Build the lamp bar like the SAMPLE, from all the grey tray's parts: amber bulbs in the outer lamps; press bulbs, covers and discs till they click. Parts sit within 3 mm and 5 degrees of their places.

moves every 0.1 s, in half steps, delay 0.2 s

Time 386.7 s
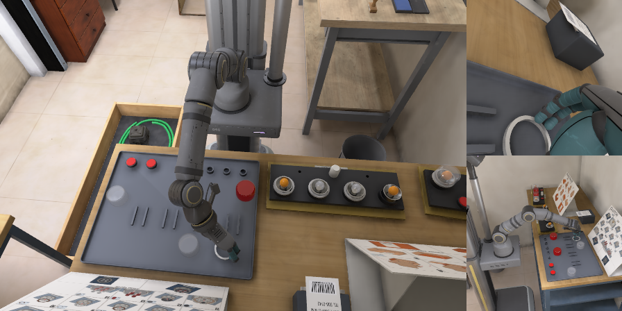C557 R491708312501600499569499428043t512511605i520565606m505568605e482635402

Rt502520496i499489498
Rm500491498
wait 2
R500478500
R500448500
R506408501
R517384506
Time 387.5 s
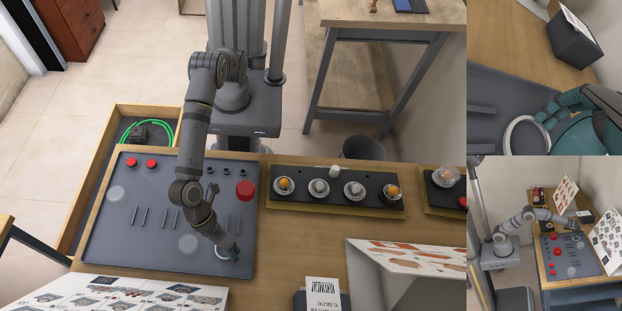C557 R491708312501600499569499428043t512511604i521565605m505568605e482635402

R548388515
R583408525500498500500
R616442536
R634470540
R641488543
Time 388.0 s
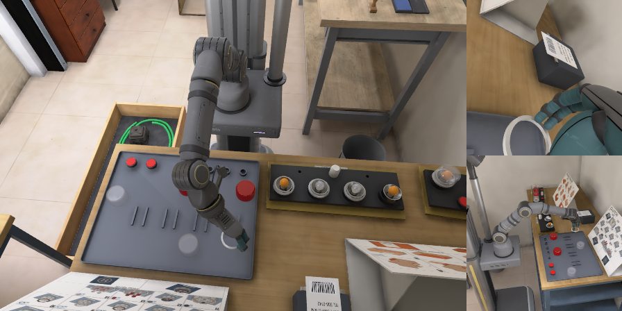C557 R498689314501600499570499428043t512511604i521565605m505568605e486628407

R645496543500498500500
R645498543
R645500543
R645500545501498498500
R645500545
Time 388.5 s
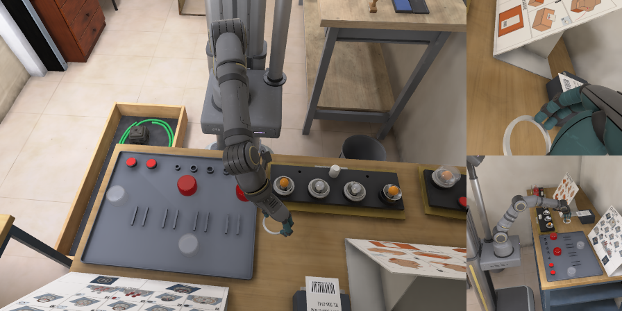C557 R526686322500600499570499429043t512511604i521565605m505568605e495621414

R645498545
R645500543500498500500
R644500542
R644500542500498500500
R643498544
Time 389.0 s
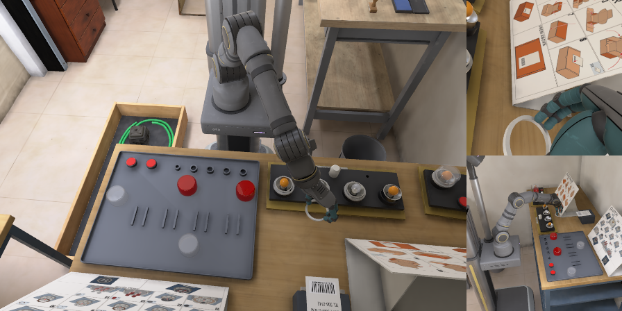C557 R554687331501600499571499430043t512511604i521565605m505568605e504620418

R645498545499498497500
R644498542
R644498542498498499500
R642500541
R637502541500498500500
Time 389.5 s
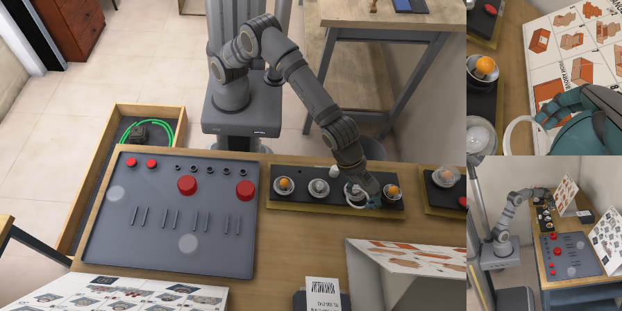C557 R581687339501600499572499430043t512511604i521565605m505568605e515623418

R617508537
R592510529
R555510519
hold
hold
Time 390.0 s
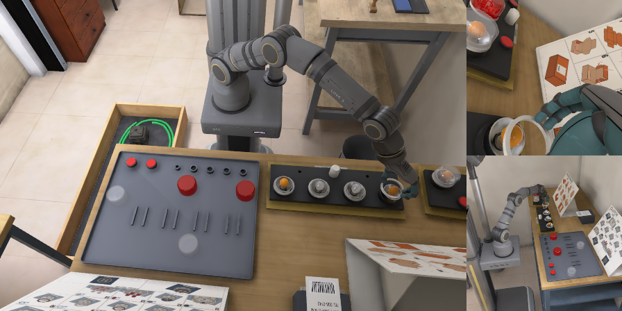C557 R605688345501600499572499431043t512511604i521565605m505568605e529631418

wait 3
R498498499
R498504499497498497500e504498506
R497514501494498493500
R497524503491500491500
R494530504490500489500
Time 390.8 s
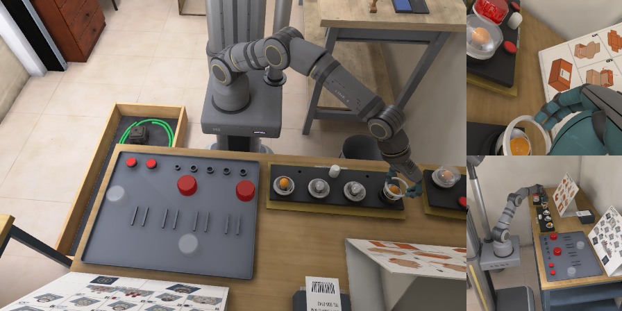C557 R607688346501600499572498431043t512511604i521565605m505568605e531632418

R495528502491500491500
R495524502
R498516499
R498510499
R501508498502500501500
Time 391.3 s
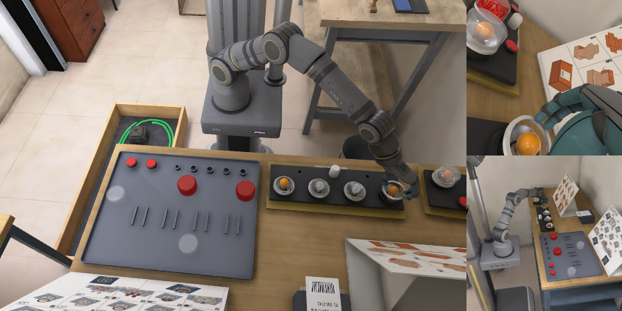C557 R607693347507600493573490432043t512511604i521565605m505568605e530630420

R499508497505500504500
R501508498507500508500
R499508497510500511500
R501504498509500509500
hold
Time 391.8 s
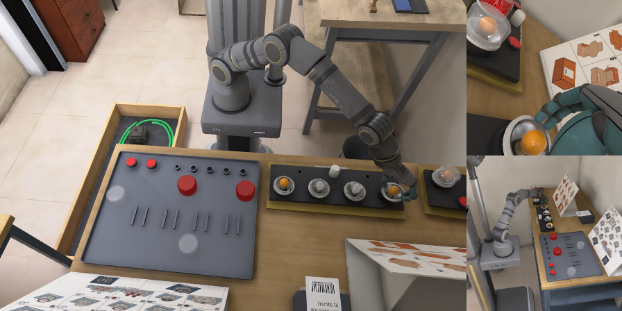C557 R607696346505600495573493432043t512511604i521565605m505568605e531631419

hold
R498500499
hold
R498500499
hold
hold
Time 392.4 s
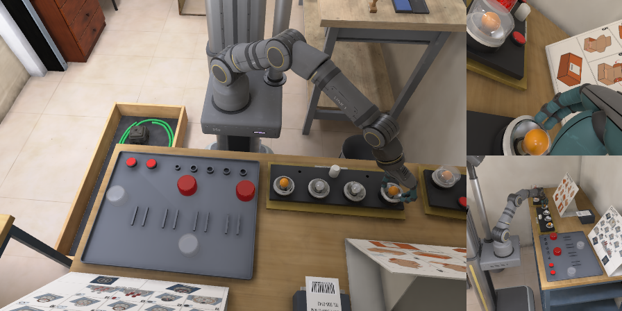C557 R608696346501600499573498432043t512511604i521565605m505568605e532634418

hold
R496500498
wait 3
Rt502519497
Rt502513499i499495500m500495499
Rt501500500i499504500m500503500
Rt501492500i499511500m500508500
Rt501490500i500512500m500509500
Rt501489500
Rt500495500i500503500
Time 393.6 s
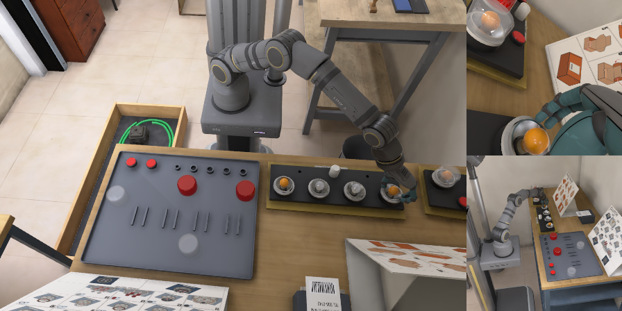C557 R607696346501600499573498432047t512511605i520569606m505571605e532634418

Rt500499500
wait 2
R492474498500502500500
R478450496t500497500i500503500m500503500
R442440487500508500500
R403448477500512500500
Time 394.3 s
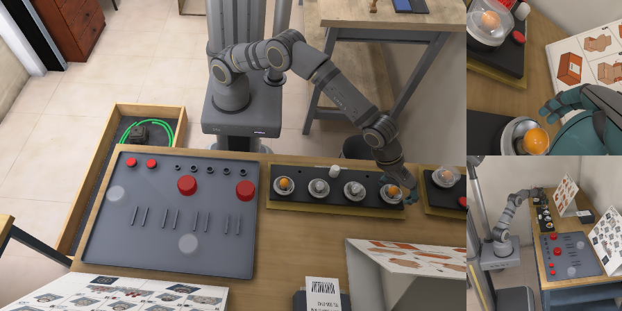C557 R607696346501600499573498432063t513502605i520577606m505577605e532634418

R368470470502516501500
R352484467502516501500
R346494466502516501500
R344496466502518501500
R344498466500518500500
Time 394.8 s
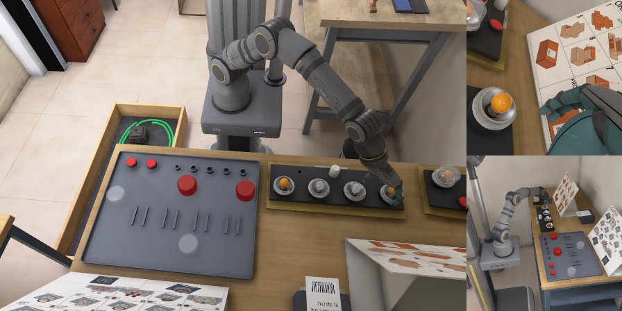C557 R590688342501600499568498426069t513499605i520580606m506580605e523625421

R344498466499518502500
R344498466499518502500
R344498466501518503500
R345500464502518501500
R345500464502518501500
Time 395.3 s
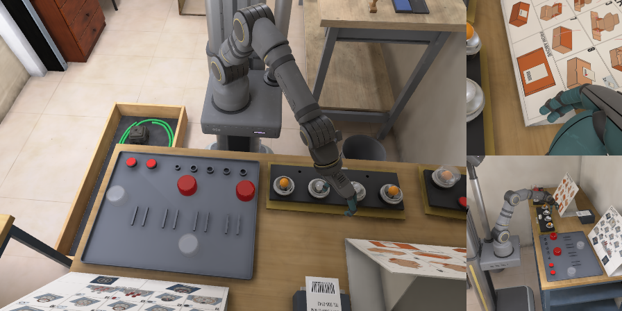C557 R561688336501600499559498419069t513499605i520580606m506580605e510618423

R345500464500518500500
R344500466500518500500
R344498466500518500500
R344498466502518501500
R345498464502518501500
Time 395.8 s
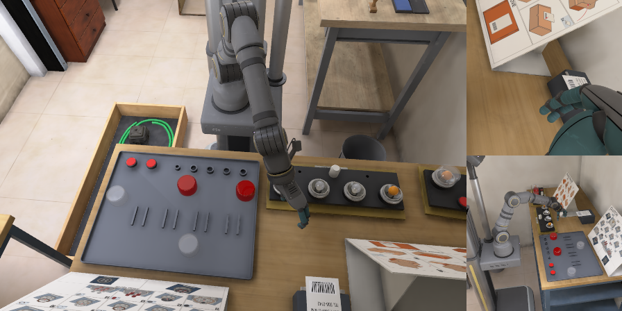C557 R532688329500600499549499413069t513499605i520580606m506580605e501616423

R345500464502518501500
R344500466500518500500
R344500466500518500500e466520469
R344500466500518500500e466524464
R347504465499516502500
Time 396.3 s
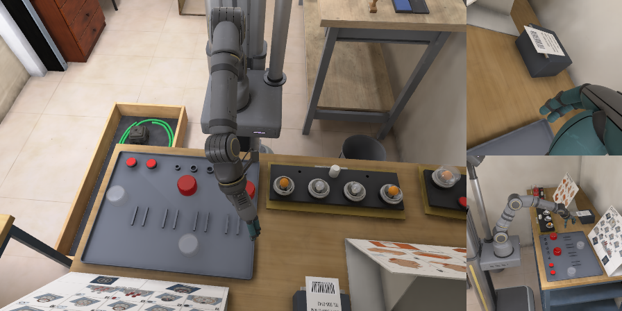C557 R502688322500600500538500408069t513499605i520580606m506580605e494618420

R352520467499516502500
R366540471499514502500
R400558478500512500500
R438566487
R472552494
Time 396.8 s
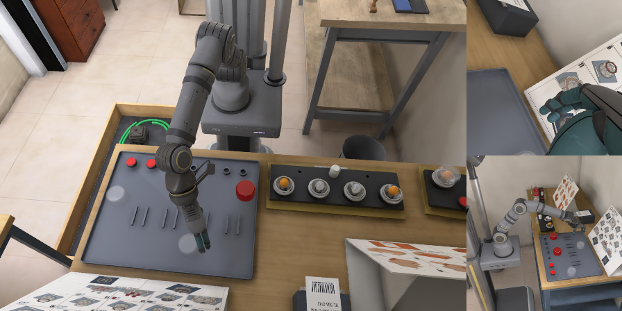C557 R474690316500600500528500404069t513499605i520580606m506580605e486623412

hold
hold
hold
hold
hold
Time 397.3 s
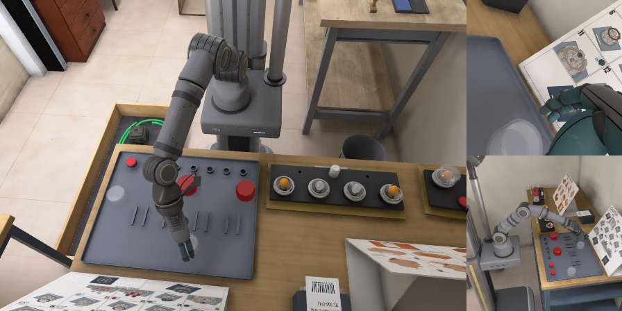C557 R466699314500600500525500403069t513499605i520580606m506580605e482628408

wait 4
R500498500
hold
hold
R500510500
R500522500t500502500i500499500m500497500
R500536500t500505500i500497500m500495500
R500540500i500497500m500495500
R500530500t500504500i500497500m500495500
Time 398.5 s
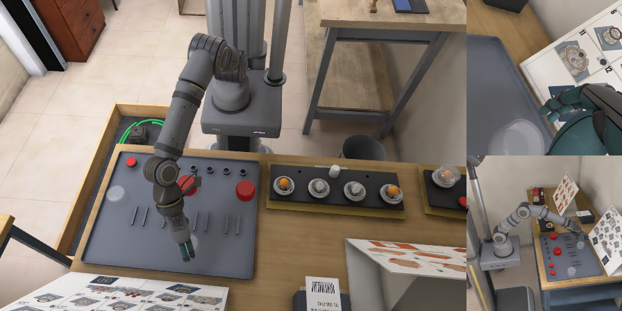C557 R466700314500600500525500403068t513499605i520579606m506579605e482628408

Rt500504500i500497500m500495500
Rt500504500i500497500m500495500
Rt500504500i500497500m500495500
Rt500499500i500497500m500500499
Ri500496500m500501500
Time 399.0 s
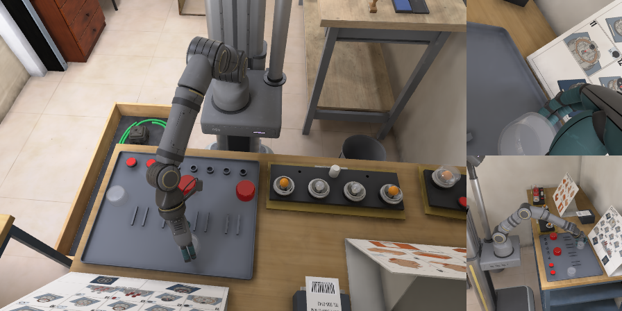C557 R466705314500600500525500403056t513505605i520574606m505572605e481629407

hold
Ri500496500
R498496499t500504500i500500499m500498500
R498474499t500509500i500498500m500496500
R500444500t500515500i500496500m500493499
R506406505i499494500
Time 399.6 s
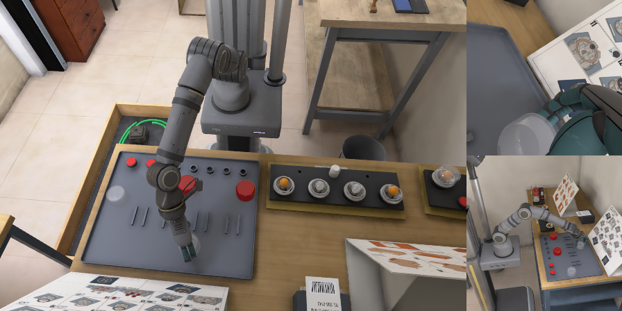C557 R466705314500600500525500403055t513504605i520571605m505572605e481629407

R518384513t501514499i499492500m500492499
R549390532
R580414550
R608448567
R624474575500498500500
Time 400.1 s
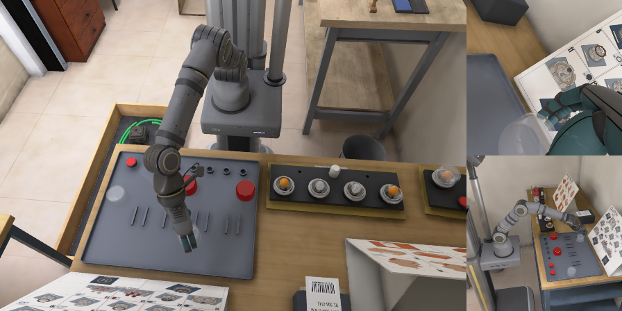C557 R470688316500600500525500403052t513507605i520571606m505571605e485624412

R630490580
R632498581
R632500581
R632500581502496501500
R630498580
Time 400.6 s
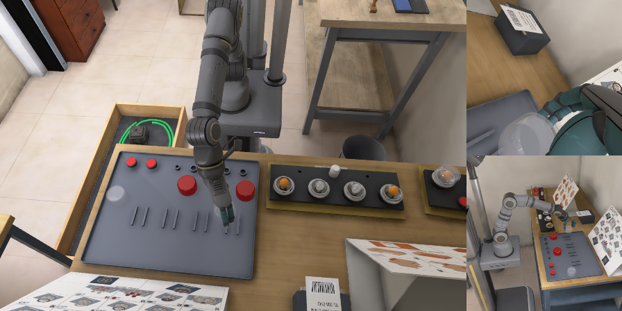C557 R494683331500600499525499403052t513506605i520570606m505571605e493614428

R630498580
R629500579501498498500
R626502576501498498500
R607508565
R584514552
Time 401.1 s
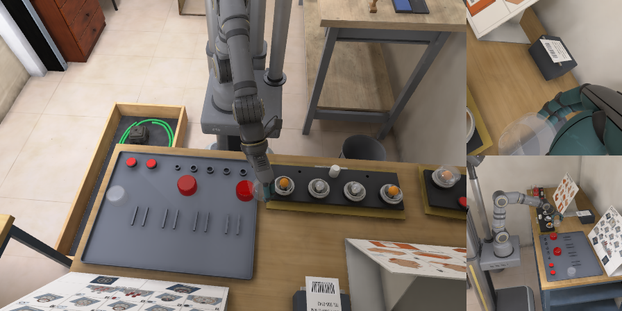C557 R519683346499600500527500404052t513506605i520570606m505571605e496610442

R553512533
hold
hold
hold
hold
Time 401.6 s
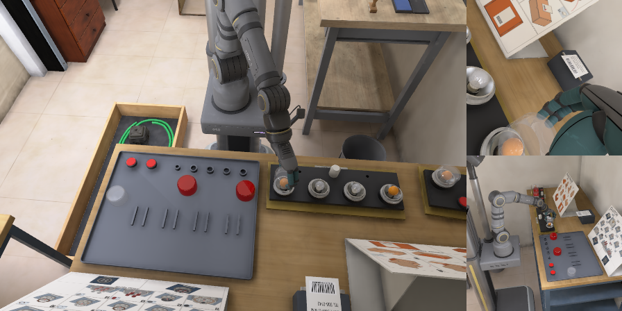C557 R532685354500600500527500404052t513506605i520570606m505571605e497609447

hold
hold
hold
R497500497
hold
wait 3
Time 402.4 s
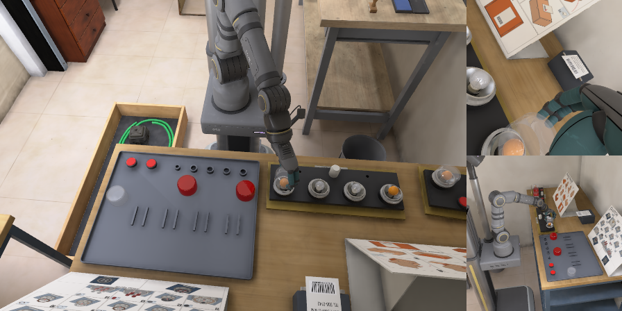C557 R533685354500600500527500404052t513506605i520570606m505571605e497609447

R498514499
R499528502
R499536502
R499536502
R499532502
R498526499
R498518499
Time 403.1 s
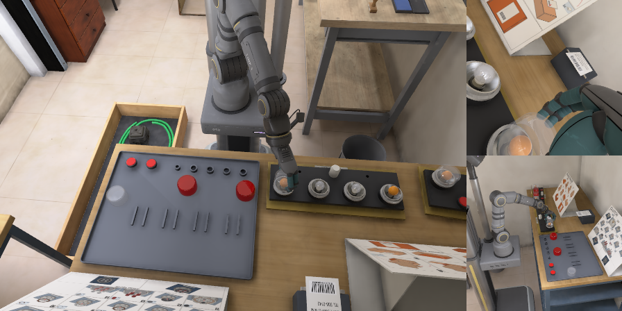C557 R533689354500600500527500404052t513506605i520570606m505571605e497609445

hold
hold
hold
hold
hold
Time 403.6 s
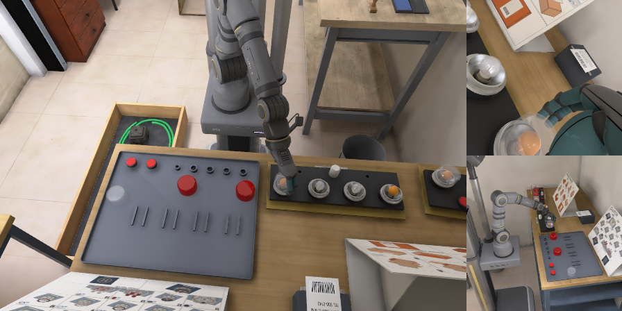C557 R533693354500600500527500404051t513507605i520570606m505571605e498610443

R498502499t501526496i499487498m500487497
R498506499t503541488i499479496m499479494
R498510499t504546484i498476495m499477493
R498516499t504547483i498475494m499475492
R498522499
R498528499
R498534499m500476493
R498538499
R498538499
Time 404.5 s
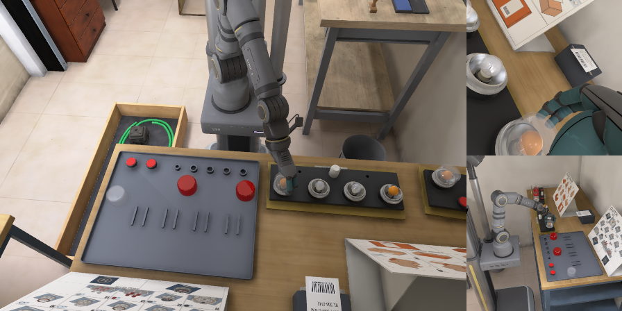C557 R533694354500600499527499404049t513507604i520569605m505569605e498610443

R497538501
hold
hold
hold
R497524501504498502500
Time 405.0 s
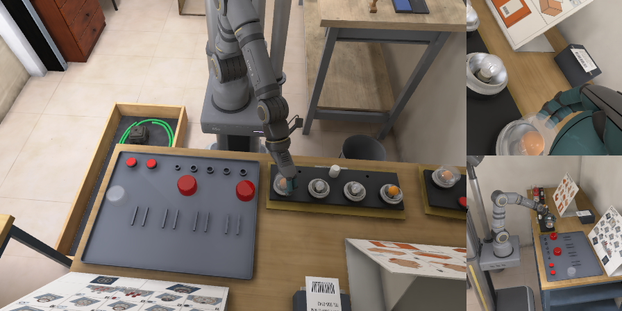C557 R533694354501600498527498404049t513506604i520568605m505568604e498610442

R497512501
R497502501
R497492501
R497492501
hold
hold
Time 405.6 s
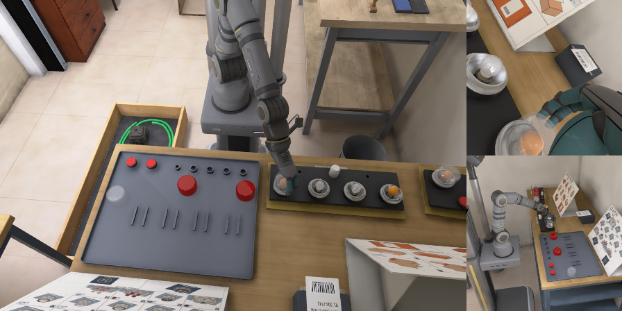C557 R533694354500600499528499404049t513506604i520568605m505569604e498610443

hold
Rt502538490i498482497m500482495
Rt500513499i499494500m500494499
Rt500499500i500501500m500501500
Rt500499500i500501500
Rt500498500i500501500m500501500
Rt500498500i500501500m500501500
Rt500495499i500505500m500505500
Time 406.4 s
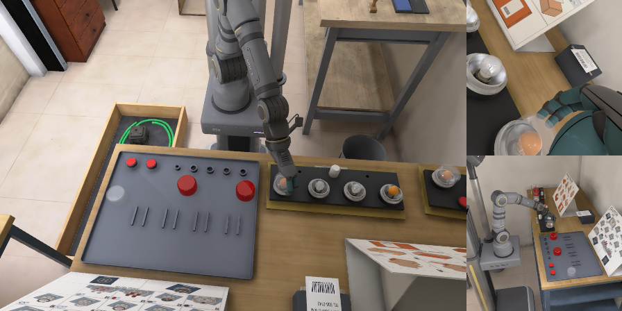C557 R533693354500600500528500404054t514504604i521571605m505571605e498610443

Rt500494500i500510500m500510500
Rt499497500i500507500m500508500
Rt499500500i499501500m500503500
Rt499502500m500498500
Rt500502500m500497500
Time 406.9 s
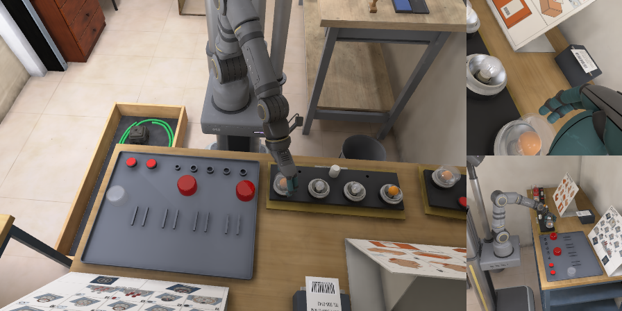C557 R533693354500600500528500404069t513498604i521579605m505580605e498610443

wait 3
R494480499500502500500
R482462501500504500500t500498500i500502500m500502500
R450454499500510500500i500503500m500503500
R416460501500518500500
R385478500500524500500
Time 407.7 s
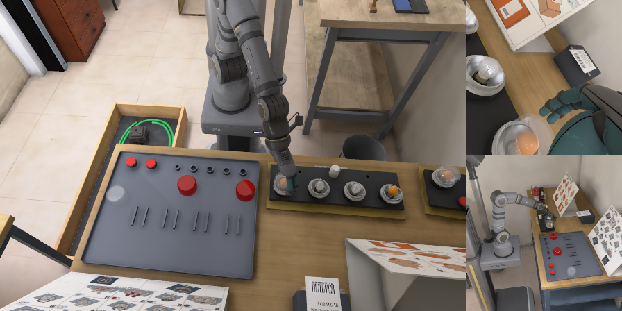C557 R532691354500600500527500404065t513500604i520577605m505578605e497609444

R374498501500528500500
R383528501500526500500
R401556500500522500500
R432570499
R463568498
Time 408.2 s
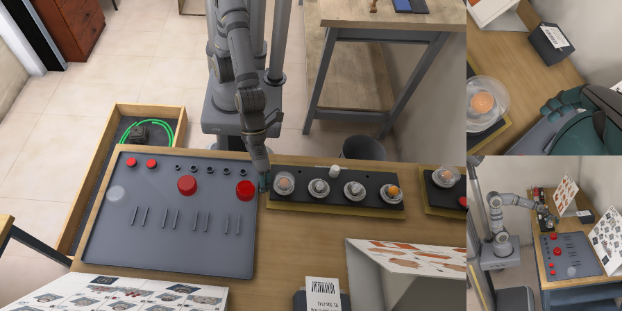C557 R513687354500600500514500401069t513499604i520580605m505580605e494609451

R483548499
R494526499
hold
hold
hold
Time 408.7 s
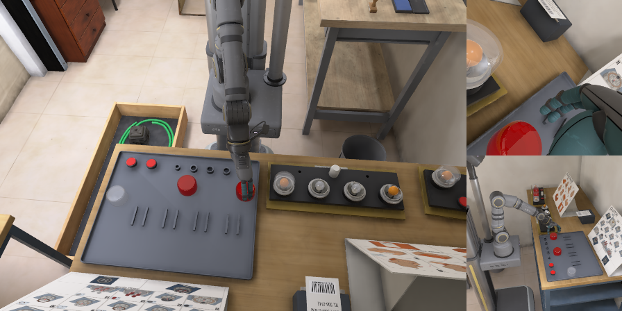C557 R505698354500600500508500400069t513499604i520580605m505580605e495609446

R500512500
R500522500t500505500i500497500m500497500
R500536500t500507500i500495500m500495500
R500540500i500495500m500495500
R498532499t500506500i500495500m500495500
Rt500506500i500495500m500495500
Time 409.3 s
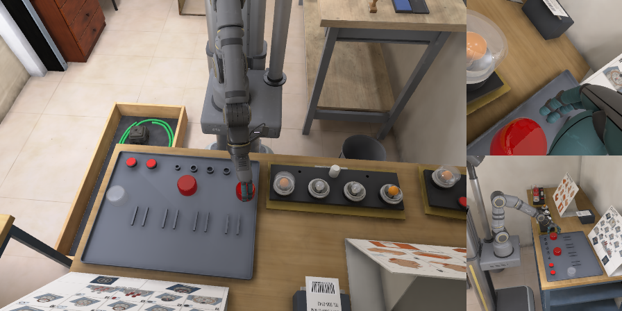C557 R505701355500600500508500400063t513502604i520577605m505578605e495609445

Rt500506500i500495500m500495500
Rt500502500i500499500m500499500
Rt500507500i500498500m500498500
Rt501513500i500495500m500495500
Rt501516499i500493500m500494499
Rt501514499m500493499
R500498500t501514499i499492500m500492499
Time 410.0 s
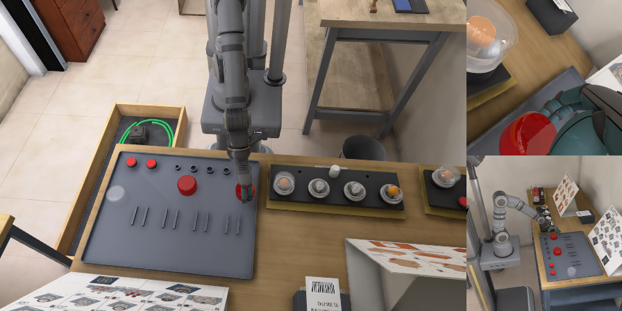C557 R505705355500600500508500400052t513508604i520573605m505573605e495610442

R500474500
R501444498
R505404498
R516380499
R550384497500496500500
R586404496500494500500
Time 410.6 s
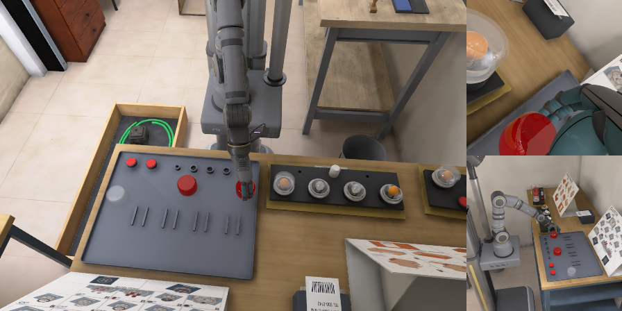C557 R505699354500600500508500400052t513508605i520572605m505573605e495609446

R620440494502492501500
R640468492500490500500
R652488491501488498500
R656496491501488498500
R655502492501488498500
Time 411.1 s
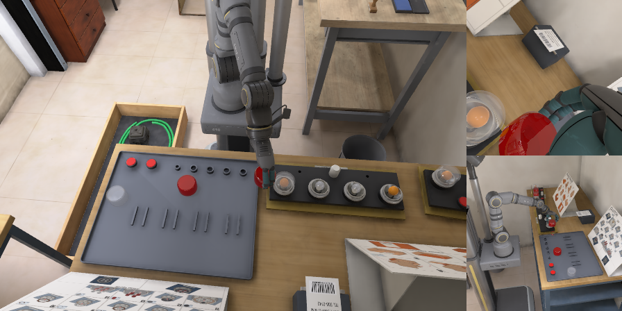C557 R521682354499600500511500401052t513508605i520572605m505573605e495609450

R648506494500488500500
R626516494
R595524495498492499500
R556524497
R527514499
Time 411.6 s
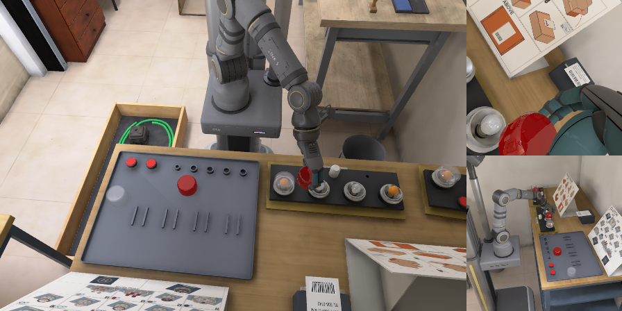C557 R550682352499600500519501402052t513508605i520572605m505573605e501611439

hold
hold
R498500499
hold
R498502499
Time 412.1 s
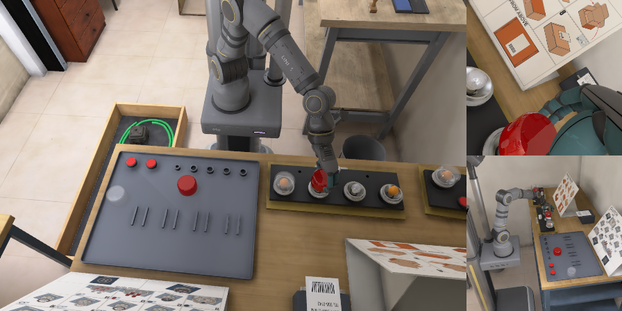C557 R557685352500600500521500402052t513508605i520572605m505573605e504612436

R498514499
R498526499
R498534499
R498534499
R498530499
R498526499
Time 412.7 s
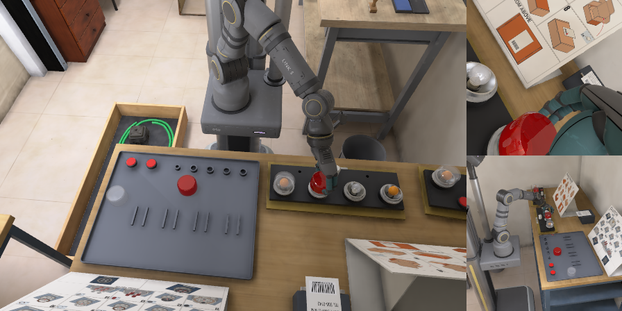C557 R557689352500600500521500402052t513508605i520572605m505573605e505612435

R497518501
hold
hold
R498502499
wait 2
R498504499t502527495i499487499m500487498
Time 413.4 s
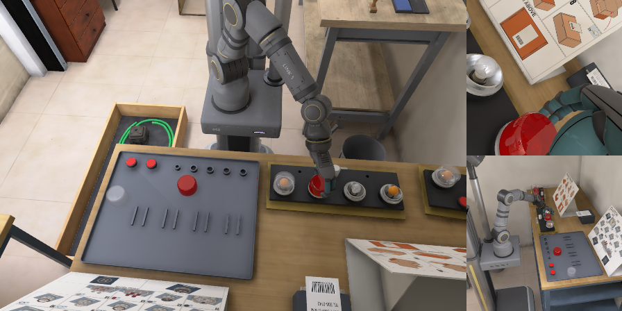C557 R557693352500600500521500402051t513509605i520572605m505572605e505613433

R498506499t504541487i498479497m500480495
R498512499t504547483i498475496m500477494
R498518499t505547482i498474495m500476493
R498524499
R498530499
R499536497i498475495
R499540497
R499540497
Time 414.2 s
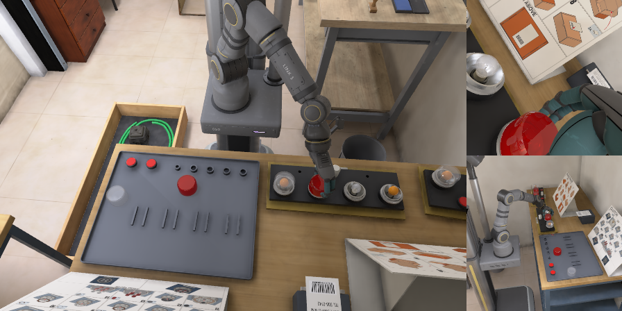C557 R557694352500600499521499402050t513509605i520571605m506572605e506613433

hold
R498538499504500502500
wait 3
R497524501
R497514501
R497502501
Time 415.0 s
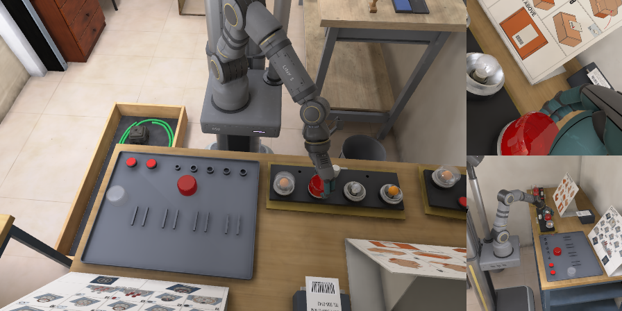C557 R557694352501600498521498402049t513508604i520569605m506570604e506613432

R497494501
R499492502
hold
hold
hold
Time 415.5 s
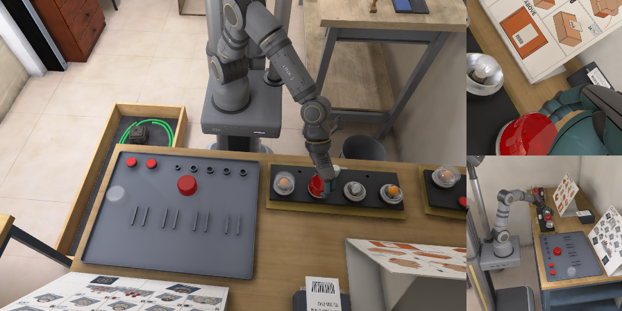C557 R557694352500600499520499402050t513508604i521570605m506571604e506613433

Rt503538490i498482498m499482497
Rt501514499i499494500m500494500
Rt500499500i500501500m501500500
Rt500499500m500501500
Rt500499500i500501500
Rt500498500i500502500m500502500
Rt500495499i500505500m500505500
Rt500492499i500509500m500510500
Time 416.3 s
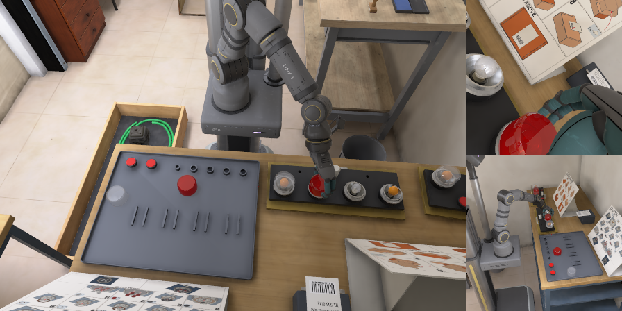C557 R557693352500600500521500402055t513506605i521573605m506573605e505613433

Rt500495500i499506500m500508500
Rt500499500i499501500m500502500
Ri499497500m500498500
Rt500502500i500497500m500496500
Rm500496500
hold
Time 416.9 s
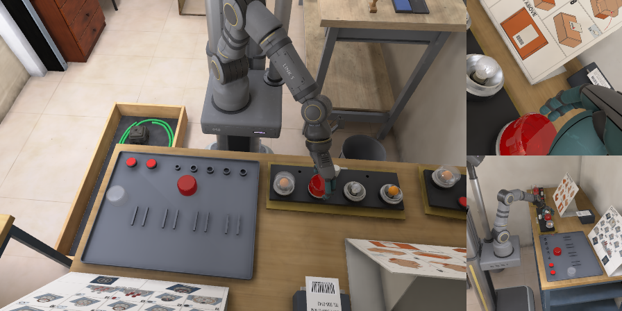C557 R557693352500600500521500402067t513500604i520579605m506581605e505613433

hold
hold
R493476497
R482452496t500498500i500502500m500502500
R448440494i500503500m500503500
R409446491500502500500
